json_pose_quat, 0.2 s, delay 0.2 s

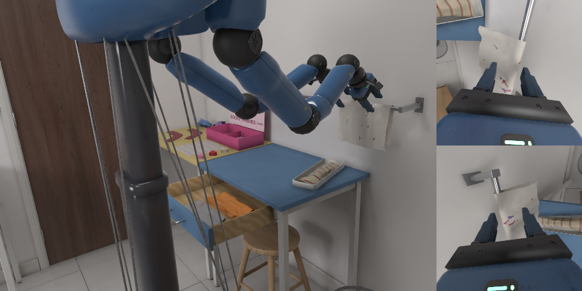R 795 -74 1157, 72 1 -69, -69 -1 -72, 54. L 795 65 1157, 72 0 -69, 69 0 72, 52. Base. Camera -398 -924 1431, 48 83 -29, 85 -52 -7
{"right": {"position": [0.795, -0.074, 1.157], "rotation": [0.280, -0.655, 0.647, -0.272], "gripper": 0.054}, "left": {"position": [0.795, 0.065, 1.157], "rotation": [0.275, 0.651, 0.650, 0.279], "gripper": 0.052}, "base": [0.000, 0.000, 0.000]}

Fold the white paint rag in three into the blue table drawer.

{"right": {"position": [0.794, -0.070, 1.158], "rotation": [0.279, -0.655, 0.647, -0.274]}, "left": {"position": [0.794, 0.069, 1.158], "rotation": [0.277, 0.650, 0.651, 0.278]}, "base": [0.000, 0.001, 0.000]}
